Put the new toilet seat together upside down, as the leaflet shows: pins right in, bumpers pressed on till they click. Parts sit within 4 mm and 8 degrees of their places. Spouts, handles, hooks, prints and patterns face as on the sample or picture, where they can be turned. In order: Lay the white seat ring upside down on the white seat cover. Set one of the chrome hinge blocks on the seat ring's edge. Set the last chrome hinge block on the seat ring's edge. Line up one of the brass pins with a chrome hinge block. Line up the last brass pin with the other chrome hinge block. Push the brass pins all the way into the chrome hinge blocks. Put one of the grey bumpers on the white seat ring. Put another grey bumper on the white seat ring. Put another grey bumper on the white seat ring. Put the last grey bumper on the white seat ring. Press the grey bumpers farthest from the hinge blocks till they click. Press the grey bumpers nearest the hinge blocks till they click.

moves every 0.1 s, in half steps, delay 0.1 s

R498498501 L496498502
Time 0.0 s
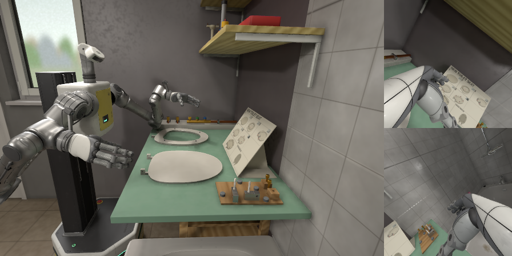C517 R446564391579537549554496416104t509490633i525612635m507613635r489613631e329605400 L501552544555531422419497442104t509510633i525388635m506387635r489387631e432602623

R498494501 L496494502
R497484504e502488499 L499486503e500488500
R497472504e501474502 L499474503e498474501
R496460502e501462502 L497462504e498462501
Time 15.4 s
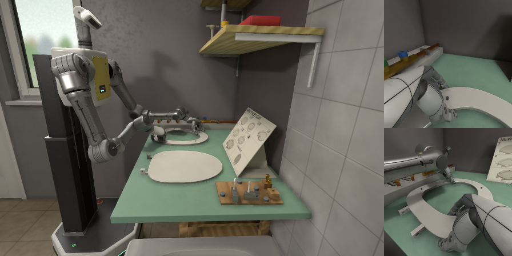C517 R445621572485582555597500526036t513515634i516587635m506547577r490544569e401594454 L521621607533581452418500443031t513482634i517417635m507452577r489457568e395586622

Rt504543487m500500497r500500497 Lt504460488i504539487m500500497r500500497
R498500496500502500500t504542488i507456487m500500497r500500497 Lt503465490i504535490m500500497r500500497
Rt503539489i507458488m500500497r500500497 Lt502471493i503528493m500500497r500499497
Rt502533492i505464491m500500497r500501497 Lt501479496i501520496m500500497r500499497
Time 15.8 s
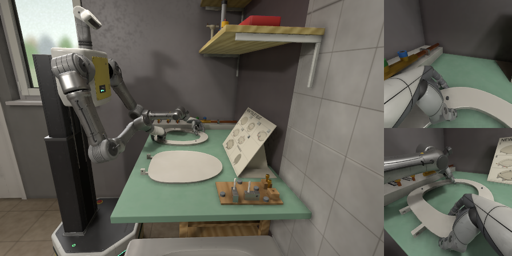C517 R445621572485582555596500527035t513516634i516588635m506547574r490544565e401594454 L521621607533581452418500443031t513482634i517417635m507452573r489457564e395586622

R499496498t502529494i503466493m500500497r500501497 L499496498t501484497i501516497m500500497r500499497
R497492499t501528494i502468493m500500497e508498498 L499492498t501486498i501514498m500500497r500499498
R497482499t501527495i502469494m500500497r499501498 L499480498t501486498i501513498m500499497
R497468499t501527495i502470494m500501498 L497468499t502479497i502518497r500498499
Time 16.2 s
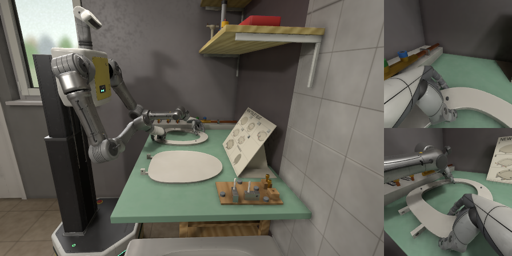C517 R445621572485582555597501526036t513516634i517588635m507547570r490545562e401594454 L522621607533582452418500443033t513484634i516417635m507452569r489455561e395586622

R499452498t502527494r500501499 L497452499t502472494i503525494
R496438497t502530494i503469494r500501499 L497438499t502469493i503527493
R498428496t502533492i503466492e526490507 L499426498t502470493e516482521
R498422496t503536491i504463490e532488510 L499420498t502471493e517480523
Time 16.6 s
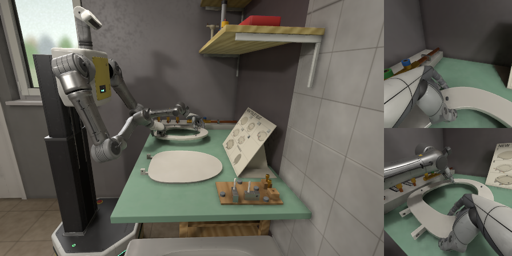C517 R445611572485582555597500526036t513515634i516588635m507548568r489546560e404593455 L521611607533581452418500443032t513483634i516417635m507451568r489453560e396585624

R499426498t503537491i504462490e532488513 L499424498t502472494i503526494e517482520
R499434498t503536491e526490516 L499432498t502472494e518484518
R496452497t503536491e520492512 L497448499t502473494i503525494
R496468497t503535492i504464491 L498466496t502474495i503524495
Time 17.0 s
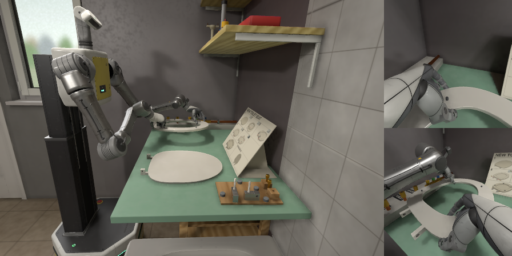C517 R445597572485582555597500526036t513515634i516587635m507548568r489546560e410591457 L522597607533581452418500443032t513483634i516417635m507451568r489453560e398581628

Rt502533492i504465491 L499484498t502475495i503523495
R498492496t502533493i503466492 Lt501476495
Rt502532492 L497496499t501476495i502522495
Rt502531493i503467493 Lt501476495
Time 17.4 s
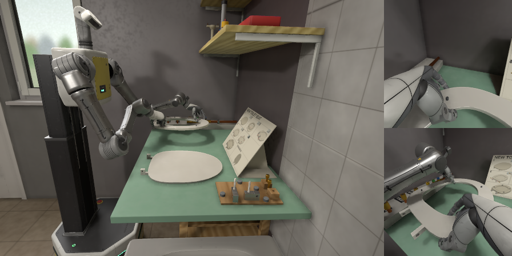C517 R445595572485582555597500526036t513515634i516587635m507548568r489546560e411590458 L522595607533581452418500443032t513483634i517417635m507451568r489453560e399580629

R496496497t502531493 Lt501476495 B500500499
Rt502531493i504468493 Lt502475495i503523495 B501496493
Rt502530493 Lt502475495 B502488482
Rt502531493 Lt501475495 B504478468
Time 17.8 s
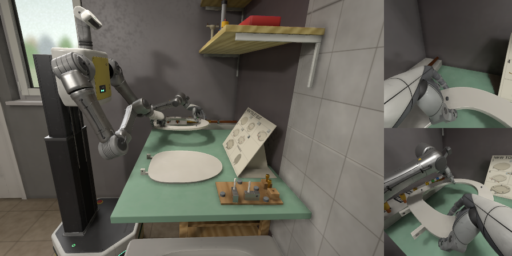C517 R446595571486582555597500525036t513515634i517588636m507548568r489546560e411590457 L523595604533581452417500444032t513483634i517417635m507451568r489453560e400580628

Rt502531493i503467492 Lt501474495 B505470456
Rt502532493i503466492 Lt501474495i502524495 B505463445
Rt502532493 Lt501474495 B506457435
Rt502532493 Lt501474495 B506453428
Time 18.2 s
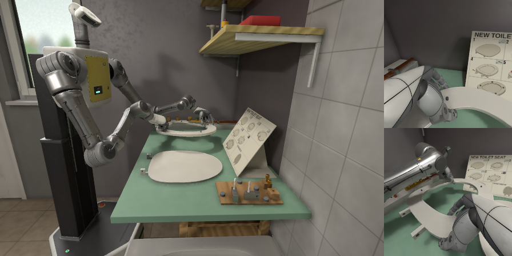C517 R454595542493582557599501511036t513516634i517588636m507548568r489546560e404590438 L535595565525581448410500456032t513483634i516417635m507451568r489453560e415580609

Rt502531493 Lt502475495i503523495 B506450424
Rt502531493 Lt501475495 B506449423
Rt502531493 Lt501476495 B507448422
Rt502531493 Lt501475495i502523495 B507451426
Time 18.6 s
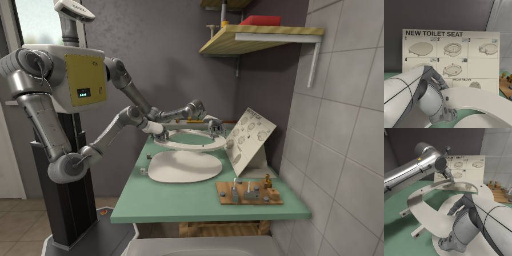C517 R459595497506582557599501488036t513516634i517587636m507548568r489546560e387590408 L542595502513581444403500477032t513483634i517417635m507451568r489453560e435580573

Rt502531493 Lt501474495i502524495 B506455431
Rt503531493 Lt501473495 B505460439
Rt503531493 Lt502474495 B505466449
Rt503531493 Lt502474495 B504473460
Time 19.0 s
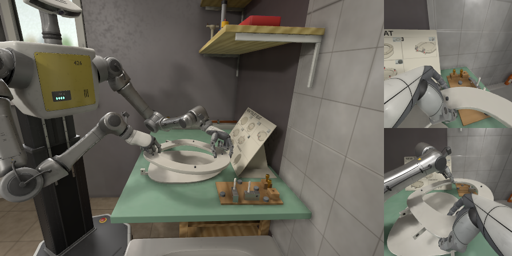C517 R454595458517582555595501469036t513516634i517587636m507548568r489546560e366590383 L537595446502582442400500496032t513483634i516417635m507451568r489453560e446580535

Rt503531493 Lt502475495 B503482473
Rt503531493 Lt501475495 B502491486
Rt503531493 Lt501475495i502523495
Rt503531493i502467492 Lt501476495
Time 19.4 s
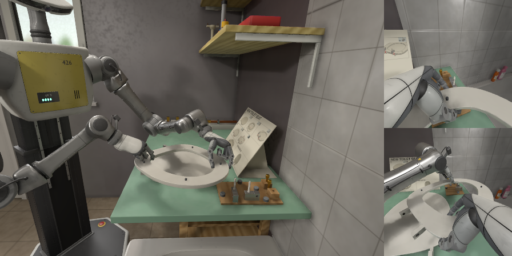C517 R450595444521582554593500463036t513516634i517587636m507548568r489546560e356590374 L532595426498582442400500503032t513483634i516417635m507451568r489453560e448580518

Rt503531493 Lt501476495i503523495
Rt503531493 Lt501476495
Rt503531493 Lt501476495
Rt503531493i504468493 Lt501475495
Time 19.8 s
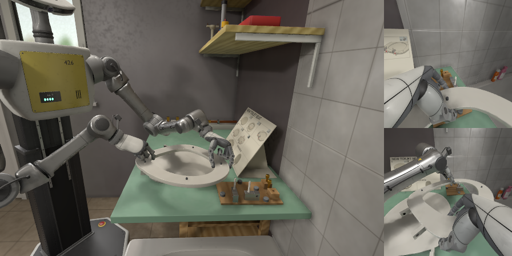C517 R451595445521582553593500463036t513515634i516587635m507548568r489546560e356590374 L533595427498581442400500503032t513483634i516417635m507451568r489453560e448580518

Rt503530493 Lt501474495i502524495
Rt503530493 Lt501474495
Rt503530494 Lt501474495
Rt503531493i503467492 Lt501475495i503523495
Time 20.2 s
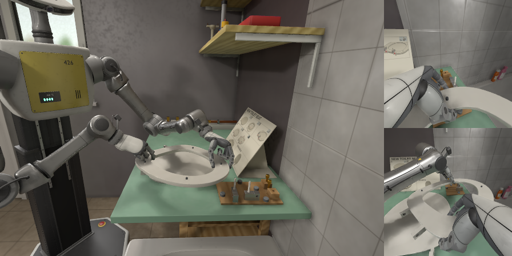C517 R451595445521582553593500463036t513515634i517588635m507548568r489546560e356590374 L533595427498581442400500503032t513483634i516417635m507451568r489453560e448580518

Rt503531493 Lt501476495
R498496501500498500500t503531493 L498496501t501476495
R499498503500496500500t503531493 L501498511500498500500t501475495
R503500505497490499500t503531493i503467493 L506500529498492501500t501475495
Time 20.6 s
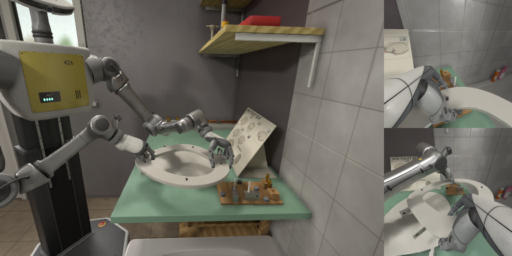C517 R451595445520582553593501464036t513515634i516587635m507548568r489546560e356590374 L533595428498581442400500503032t513483634i516417635m507451568r489453560e448580518

R505500509497486499500t503530493i503468493 L510502549496486500500t501475495
R507500510496482500500t503530493 L512502566496480500500t501475495
R508504511496478500500t503530493 L511504578496478500500t501475495
R510506511497474499500t503530494 L509504586497474499500t501475495
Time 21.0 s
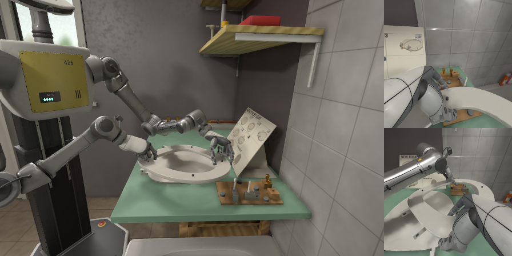C517 R453596447514584553597500475036t513515634i516587635m507548568r489546560e360588371 L536596439504580440400499492032t513483634i516417635m507451568r489453560e445582522

R509506509497474499500t503530494i504469494 L506508589497472499500t501475495
R508506507498474501500t503529494 L502508589497472499500t501475495
R509506509498472501500t502529494 L496512592497472499500t501475495e459512530
R508508511500470500500t502530493i503468493 L490512593500472500500t501475495
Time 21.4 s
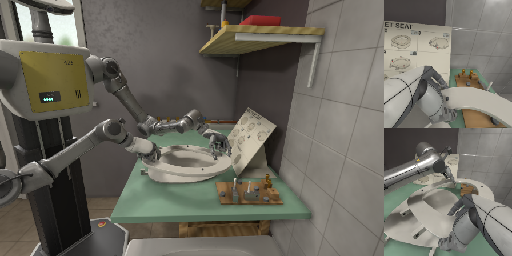C517 R455599450503585553600500494037t513515634i516587635m507548568r489546560e366583366 L538599458516578440404498472032t513483634i517417635m507451568r489453560e436585528

R507510510500470500500t503531493e539460466 L487512592500470500500t501475495
R508510507500470500500t502531493 L482514591502470499500t501475495i503524495
R507512505503470501500t503531493 L476514587503470501500t501475495
R505514504503470501500t503531493 L472512585503470501500t500475495
